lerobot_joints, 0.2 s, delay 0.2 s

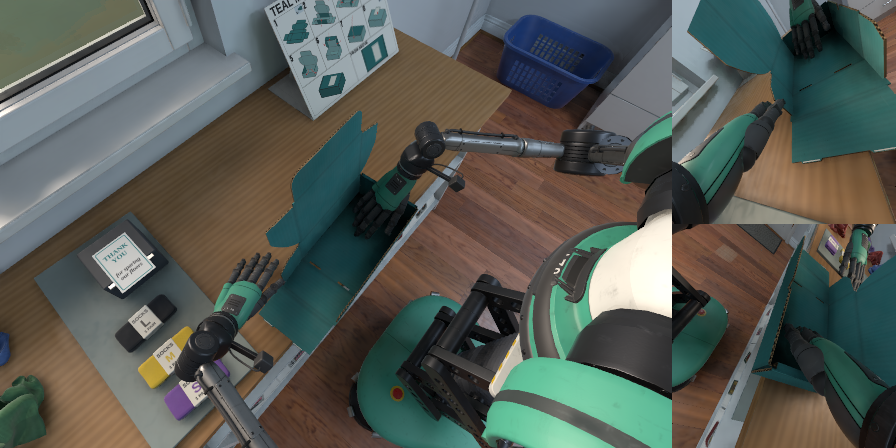R joints 25 38 -39 107 57 -76 -40, 397 -120 788, -1 -20 -98, 17 96 -20, 31, tips 55 104 74, 27 142 98, 5 157 97, -18 143 99, -40 123 85. L joints 21 43 -20 80 90 -65 -72, 485 264 781, 6 -16 -98, -39 90 -18, 29, tips 56 -104 75, 27 -143 96, 4 -153 102, -18 -145 97, -40 -123 85. Torso joints 283. Base. Camera 248 317 1545, 27 -37 -89, -77 -64 3
{"right_j1.pos": 24.8, "right_j2.pos": 37.8, "right_j3.pos": -39.4, "right_j4.pos": 106.6, "right_j5.pos": 56.9, "right_j6.pos": -76.1, "right_j7.pos": -40.3, "right_grip.pos": 32, "right_thumb_x.pos": 55.1, "right_thumb_y.pos": 103.7, "right_thumb_z.pos": 74.3, "right_index_x.pos": 26.8, "right_index_y.pos": 142.1, "right_index_z.pos": 98.2, "right_middle_x.pos": 4.6, "right_middle_y.pos": 156.7, "right_middle_z.pos": 97.5, "right_ring_x.pos": -17.8, "right_ring_y.pos": 143.3, "right_ring_z.pos": 98.8, "right_little_x.pos": -40.1, "right_little_y.pos": 122.7, "right_little_z.pos": 85.3, "left_j1.pos": 21.2, "left_j2.pos": 43.3, "left_j3.pos": -19.6, "left_j4.pos": 79.8, "left_j5.pos": 90.1, "left_j6.pos": -65.3, "left_j7.pos": -71.6, "left_grip.pos": 31, "left_thumb_x.pos": 56.1, "left_thumb_y.pos": -103.8, "left_thumb_z.pos": 74.5, "left_index_x.pos": 26.9, "left_index_y.pos": -143.1, "left_index_z.pos": 96.4, "left_middle_x.pos": 4.0, "left_middle_y.pos": -153.3, "left_middle_z.pos": 102.3, "left_ring_x.pos": -18.2, "left_ring_y.pos": -145.3, "left_ring_z.pos": 97.4, "left_little_x.pos": -40.0, "left_little_y.pos": -122.9, "left_little_z.pos": 85.4, "t1.pos": 282.9, "forward.pos": 0.0, "left.pos": 0.0, "turn_left.pos": 0.0}

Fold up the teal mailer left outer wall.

{"right_j1.pos": 27.6, "right_j2.pos": 35.7, "right_j3.pos": -43.2, "right_j4.pos": 103.2, "right_j5.pos": 52.3, "right_j6.pos": -80.9, "right_j7.pos": -37.8, "right_grip.pos": 16, "right_thumb_x.pos": 55.1, "right_thumb_y.pos": 103.7, "right_thumb_z.pos": 74.2, "right_index_x.pos": 26.8, "right_index_y.pos": 142.0, "right_index_z.pos": 99.2, "right_middle_x.pos": 2.4, "right_middle_y.pos": 126.2, "right_middle_z.pos": 123.0, "right_ring_x.pos": -15.8, "right_ring_y.pos": 142.3, "right_ring_z.pos": 99.8, "right_little_x.pos": -40.1, "right_little_y.pos": 122.0, "right_little_z.pos": 85.9, "left_j1.pos": 6.0, "left_j2.pos": 47.8, "left_j3.pos": -16.1, "left_j4.pos": 95.5, "left_j5.pos": 88.5, "left_j6.pos": -56.8, "left_j7.pos": -65.2, "left_grip.pos": 31, "left_thumb_x.pos": 55.1, "left_thumb_y.pos": -103.7, "left_thumb_z.pos": 74.5, "left_index_x.pos": 26.9, "left_index_y.pos": -144.1, "left_index_z.pos": 96.4, "left_middle_x.pos": 3.9, "left_middle_y.pos": -153.4, "left_middle_z.pos": 102.3, "left_ring_x.pos": -17.6, "left_ring_y.pos": -145.0, "left_ring_z.pos": 97.0, "left_little_x.pos": -40.0, "left_little_y.pos": -122.8, "left_little_z.pos": 85.4, "t1.pos": 282.2, "forward.pos": 0.0, "left.pos": -0.1, "turn_left.pos": 0.0}
